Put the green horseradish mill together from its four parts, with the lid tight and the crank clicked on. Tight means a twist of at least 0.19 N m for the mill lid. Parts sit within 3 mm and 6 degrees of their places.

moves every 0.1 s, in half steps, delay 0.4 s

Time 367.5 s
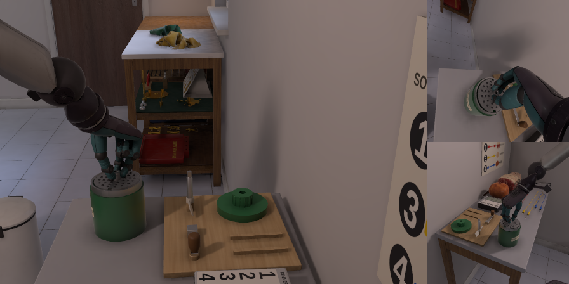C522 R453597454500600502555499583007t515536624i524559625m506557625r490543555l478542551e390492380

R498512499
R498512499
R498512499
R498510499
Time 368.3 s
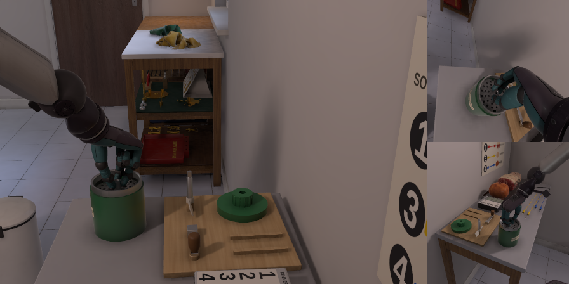C522 R453602454500600502555499583007t515536624i524559625m506557625r490543555l478542551e393494380

R498510499
R498512499
R498510499
hold
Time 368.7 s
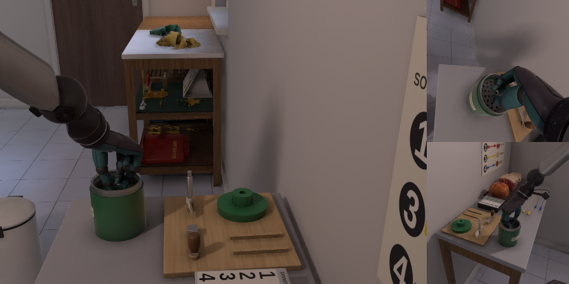C522 R453604454500600501555499583007t515536624i524559625m506557625r490543555l478542551e394495380

R498498499
hold
hold
hold
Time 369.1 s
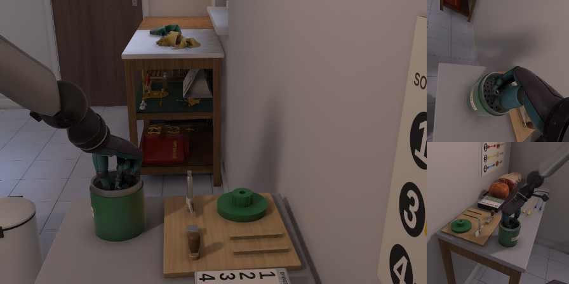C522 R453606453500600502555499583007t515536624i524558625m506557625r490543555l478542551e396496380

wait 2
Rt500509497m500496498
R496498499t500504498i500498499m500498499
Rt500499500i500501500m500501500
R496492499t500497500i500503500m500502500
R498470499t500496500i500504500m500504500
R498442499500502500500
R502408501500516500500i500501500
R511390504500532500500m500502500r500498503l500499501
R536392513497550501500r500498506l501497503
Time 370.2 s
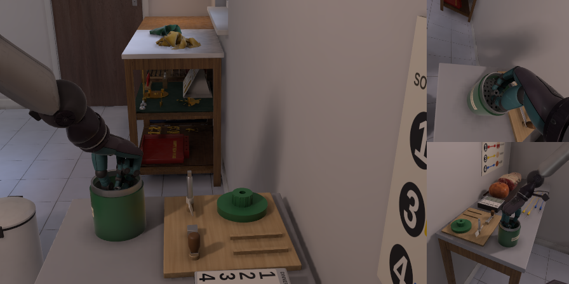C522 R453605453500600502555499583011t515534624i524561625m506559626r490543555l478542551e395495380

R564410523499560502500r500499505l500498505
R585448530500562500500r500499507l501497505e499454635
R593486531501560498500l501499505e531482623
R592518528498558499500r500500504l501500504e552502618
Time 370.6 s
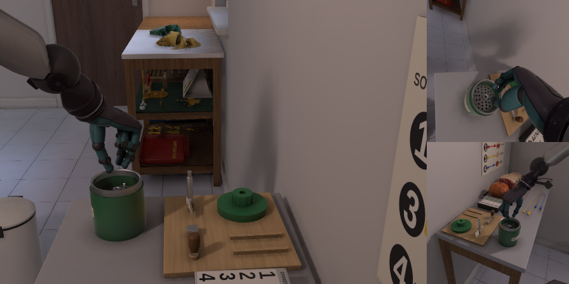C522 R455590454500600501565499576016t515531624i524562625m506562625r490541557l478542551e386487384

R590538528498556499500r500500502e562516619
R584552526498554499500e564528625
R574560524499548497500l500500501
R561562519497540497500
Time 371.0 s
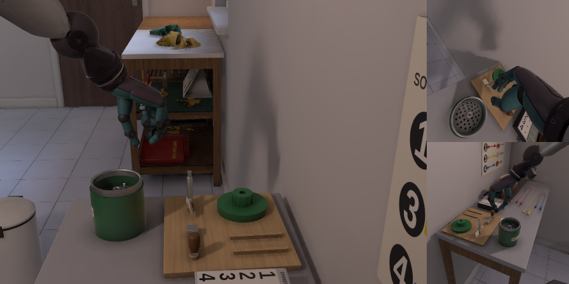C522 R469582459500600501588500547017t515531624i524562625m506563625r490540564l479539557e383477407

R538546511497526497500
hold
R503508497
hold
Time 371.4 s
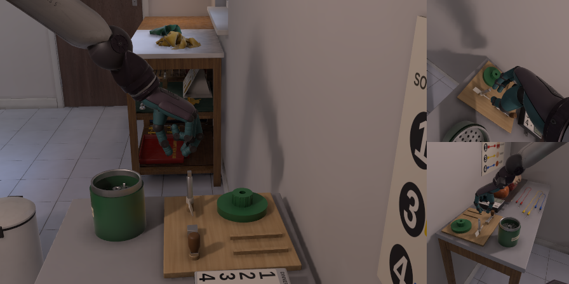C522 R484591464499600501599500517017t515531624i524562625m506563625r490540566l479539559e394481427

hold
hold
hold
hold
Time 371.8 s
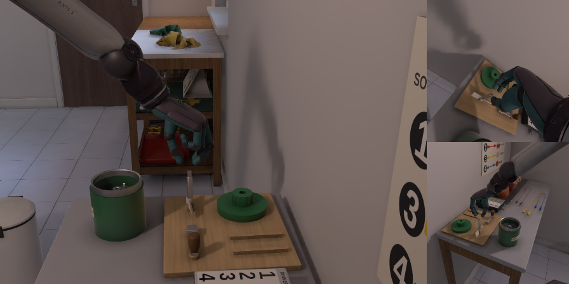C522 R488595465501600500600499508017t515531624i524562625m506563625r490540566l478539560e397485438

R497500497
hold
hold
R499500497
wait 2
R499524497t500497500i500503500m500503500
R499550497
R498574499501500503500
R498578499
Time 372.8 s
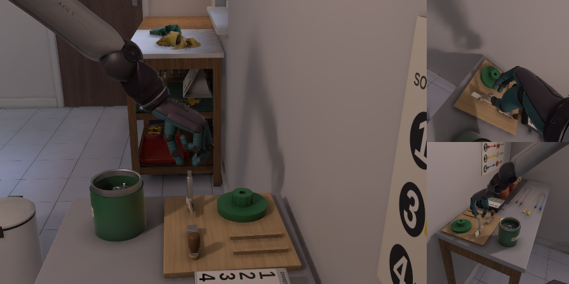C522 R488595465501600500600499508017t515531624i524562625m506563625r490540566l478539560e397485438

R498568499
R499552497
R499528497
hold
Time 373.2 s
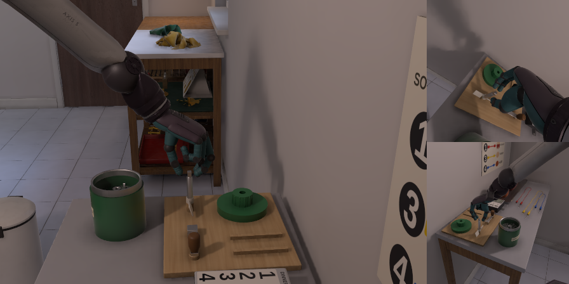C522 R488603465500600500600500509022t514528624i524565625m506565625r490540566l478539560e400489442

hold
hold
hold
hold
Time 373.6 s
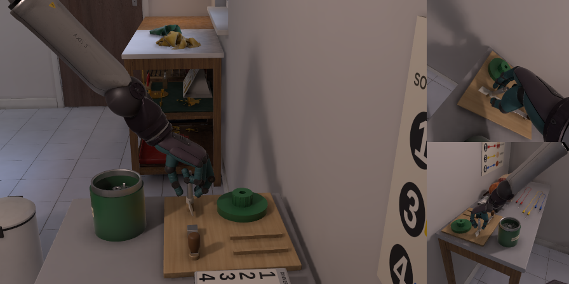C522 R488613465499600500600501508022t514528624i524565625m506566625r490540566l478539560e405494448

R498498499
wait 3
Rt501505500i500495500m500495500
hold
Ri500495500m500495500
Rt500504500i500495500m500495500
Ri500495500m500495500
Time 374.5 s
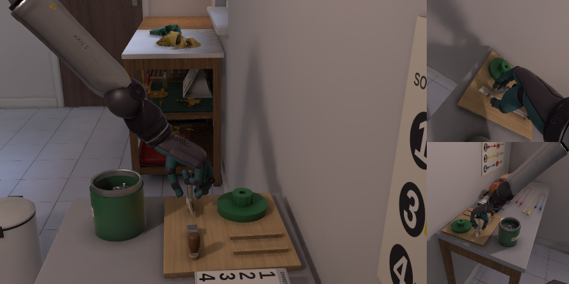C522 R488613465500600500600500508022t514528624i524565625m506566625r490540566l478539560e405494448

Rt500503500i500495500m500495500
Rt500503500i500495500m500494500
Rt500499500i500494500m500499499
Rt500502500i499499500m500498499
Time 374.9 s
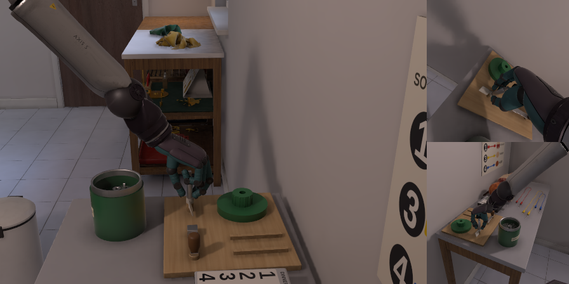C522 R488613465500600500600500508012t515533624i524560625m506560625r490540566l478539560e405494448

Rt501507498i499498499m500497498r500501499l500500499
R499494497t501509497r500500497l501500497
R499476497t501506498
R499450497r500500497
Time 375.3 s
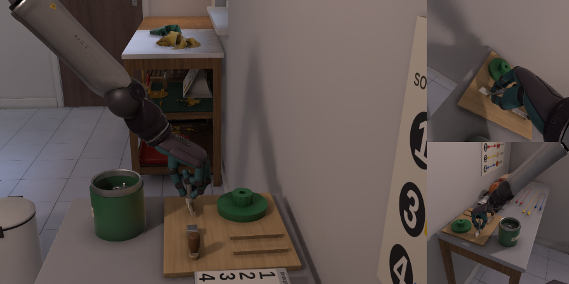C522 R488613465500600500600500508006t515534625i524554626m507556626r490540566l478539560e405494448

R494422498501504498500t500504499i499497498r500500497l500500498
R489402496500508500500l500500498
R479390493500512500500t500506498m499496498r500500497l500500498
R465388490500512500500t500507498i499497499l501501498
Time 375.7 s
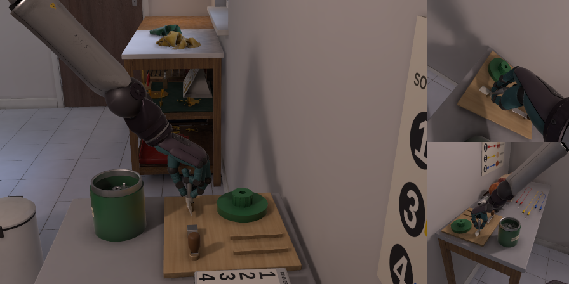C522 R488612465499600500600501508004t516536624i524555626m507556626r490540563l479539557e404494447

R444400484500512500500t500508498r500501497l501501498
R424416480500512500500t500507498i499496499m500496498l500501498e410448472
R406446473500514500500r500501498l500501498e407454480
R396474471500514500500
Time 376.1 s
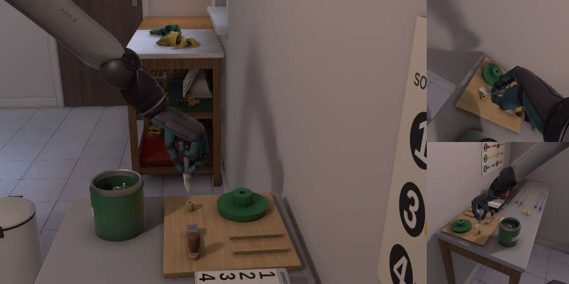C522 R487597465500600500600500504005t516536624i524555625m507556626r490540561l479539555e397485441

R392506470499514502500
R397528472499512502500r500501499l500501499
R415544476500510500500
R438550482500508500500
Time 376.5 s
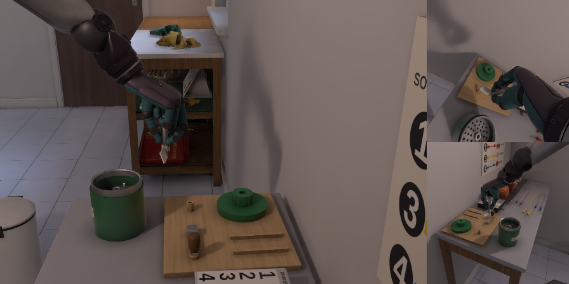C522 R475582462500600500600500496004t515536624i524555625m506556625r490541558l479541552e381476436

R465536490t499507498r499501499
R485518495
hold
hold
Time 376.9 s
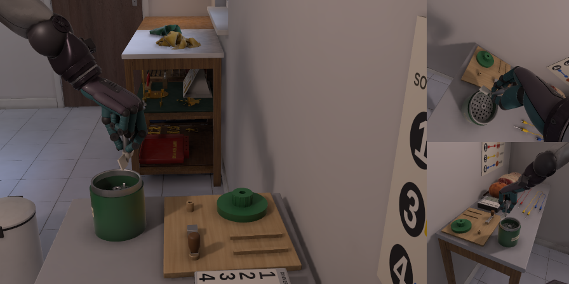C522 R457585457500600500599500489004t515536624i524555625m506556625r490542557l478542551e369472437

hold
R498500499
R497506497
R497510497
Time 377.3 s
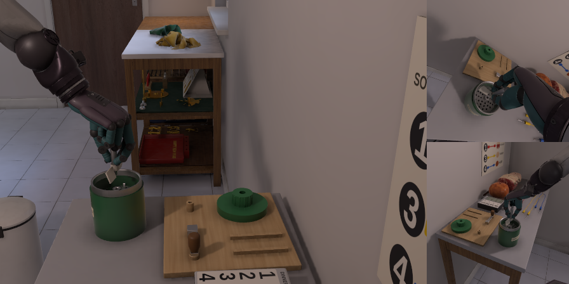C522 R453590455500600500599500487004t515536624i524554625m506556625r490542556l478542551e368472440

R497512497
R497512497
R497512497
R497512497
R499510497
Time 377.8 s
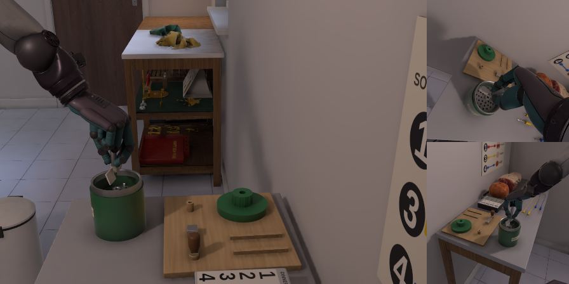C522 R453591455500600500599500487004t515536624i524554625m506556625r490542556l478542551e368473441

R499510497
R499512497
R498512499
R497512497
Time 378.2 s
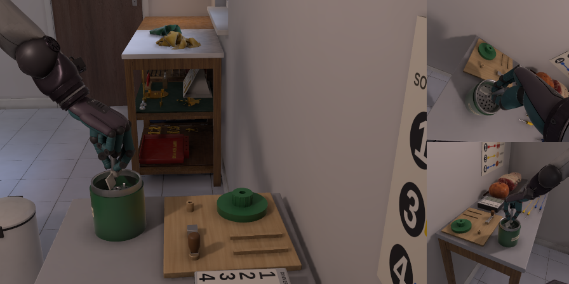C522 R453593455500600500599500487004t515536624i524554625m506556625r490542556l478542551e370473444

R497510497
R499510497
R499498497
hold
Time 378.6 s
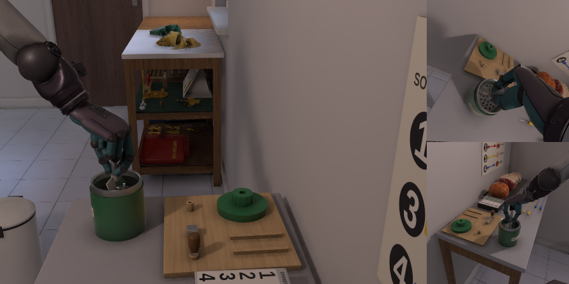C522 R453596455500600500599500487004t515536624i524554625m506556625r490542556l478542551e371475447

R498496495
hold
hold
hold
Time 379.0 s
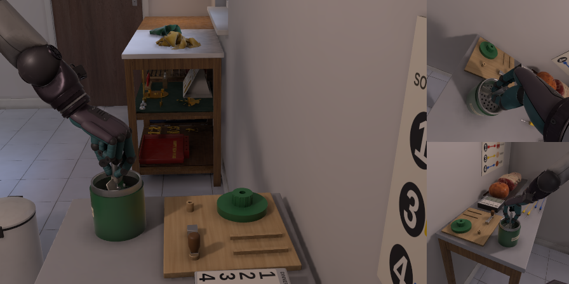C522 R453597456500600500599500487004t515536624i524554625m506555625r490542556l478542551e371475449

hold
R499500497
R499502497
R499506497
R497510497
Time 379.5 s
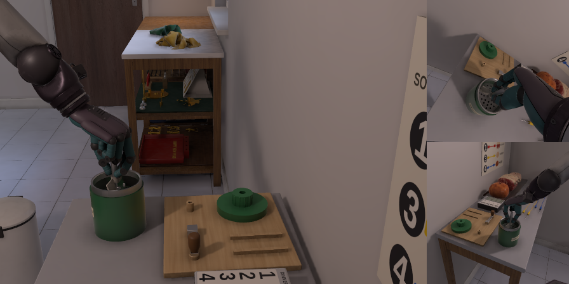C522 R453596455500600500599500487004t515536624i524554625m506556625r490542556l478542551e371475448

R499498497
R497496497m500497500r500501500
hold
hold
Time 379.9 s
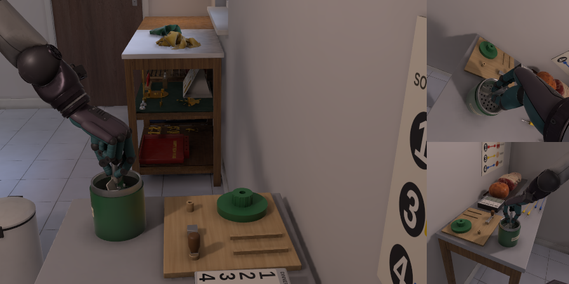C522 R453597455500600500599500487004t515536624i524554625m506555625r490542556l478542551e371475449

hold
hold
R497492497
R497486497
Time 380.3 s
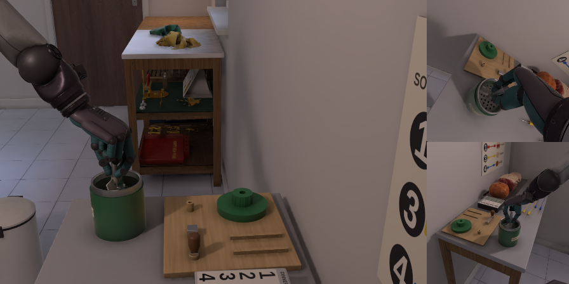C522 R453596455500600500599500487004t514536624i524554625m506555625r490543556l478542551e371475448

hold
R499492497
hold
hold
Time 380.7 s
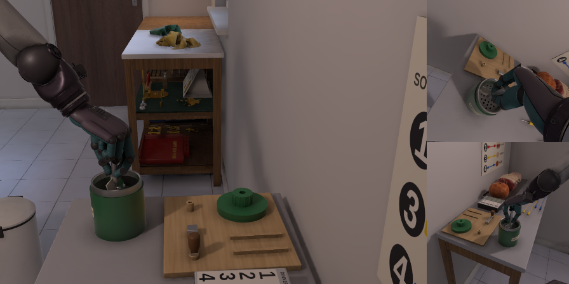C522 R453596455500600500599500487004t514536624i524554625m506556626r490543556l478542551e371475448

Rt501508497i499497499
hold
R499500496
R499504496
R499508496
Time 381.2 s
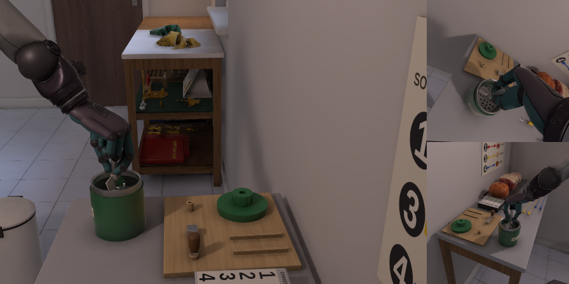C522 R453595455500600500599500487004t514536624i524554625m506556626r490543556l478542551e370474446

R499510497
R499512497
R499512497
R497498497
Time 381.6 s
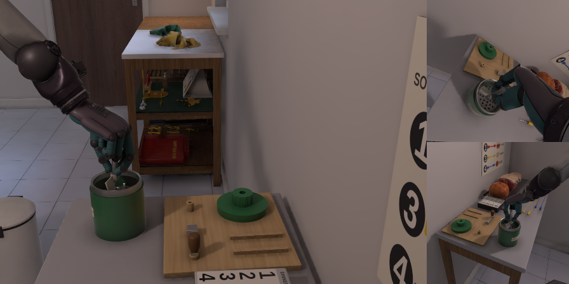C522 R453595455500600500599500487004t515536624i523555625m506556626r490543556l478542551e370474446

hold
hold
hold
hold
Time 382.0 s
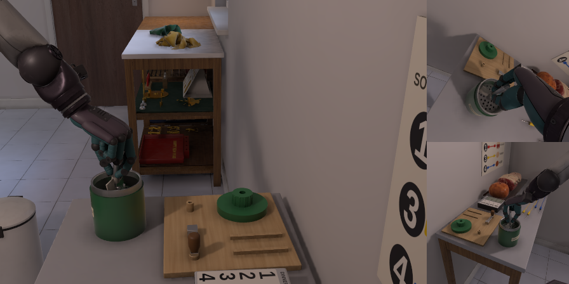C522 R453597455500600500599500487004t515537623i523555625m506555625r490543556l478542551e371475449

Rt501506499m500496498
hold
R499498497
R501500498
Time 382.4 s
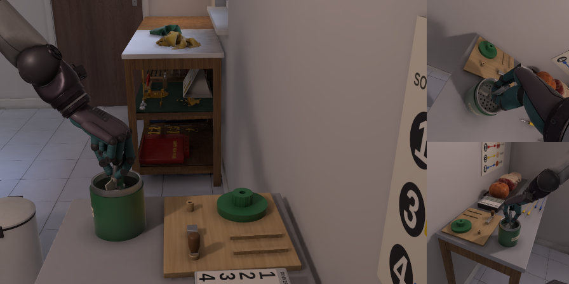C522 R453596455500600500599500487004t515537623i524555626m506556626r490543556l478542551e371475448

R501504498
R499508497
R497512497
R497498497
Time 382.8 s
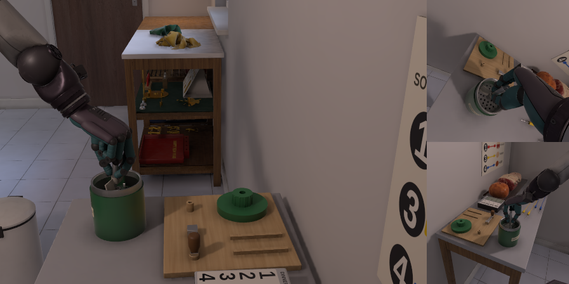C522 R453596455500600500599500487004t515536624i524555626m506555626r490543556l478542551e371475448

R496496499
Rt499507497m500498499
hold
hold
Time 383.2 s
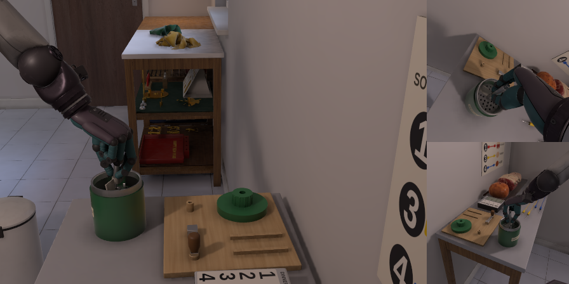C522 R453597455501600500599499487004t515536624i523555625m506555625r490543556l478542551e371476450

hold
R499490497
R497486497
R497486497
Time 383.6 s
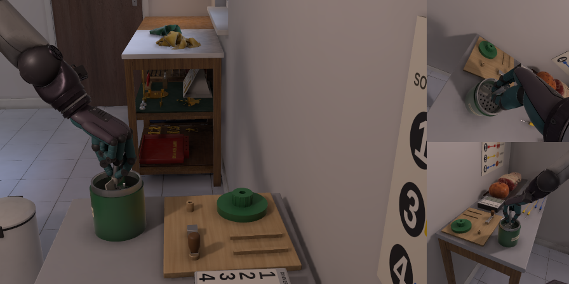C522 R453597455500600500599500487004t515536624i523555626m506555625r490543556l478542551e371475448

hold
hold
hold
R501498498
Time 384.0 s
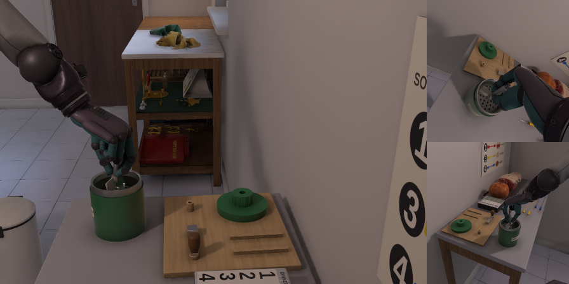C522 R453596455500600500599500487004t515536623i523555626m506556625r490543556l478542551e371475447

R504500499
R505504498
R503508499
R501510498
R498512499
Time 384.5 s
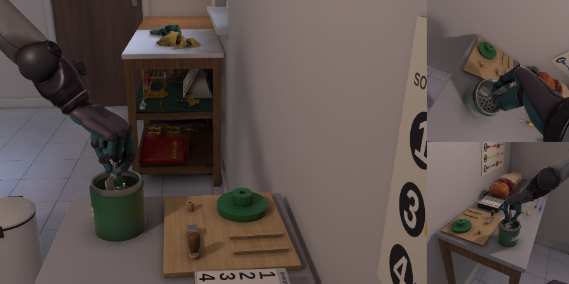C522 R453595455500600500599500487004t515536623i523555626m506556625r490543556l478542551e371474446

R499512497
R499498497
R497496497
hold
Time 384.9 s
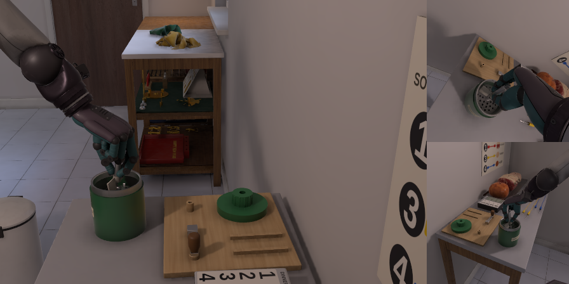C522 R454596455500600500599500487004t515536623i523555626m506556625r490543556l478542551e372475448

Rt501506499
hold
hold
R497492497
